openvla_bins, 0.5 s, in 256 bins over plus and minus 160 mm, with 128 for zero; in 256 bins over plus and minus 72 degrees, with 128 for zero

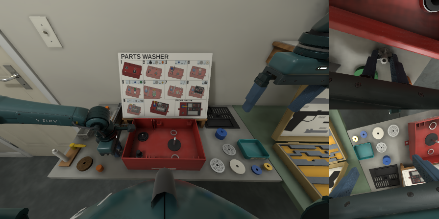R 269 -8 278, 0 74 67, -100 0 0, 110. L -205 182 485, 0 74 67, 5 67 -74, 26. Base. Head 0 42. Camera 477, 0 -74 -67

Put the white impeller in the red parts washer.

128 128 128 128 128 128 255 133 89 97 128 128 128 0 128 128 128 128 128
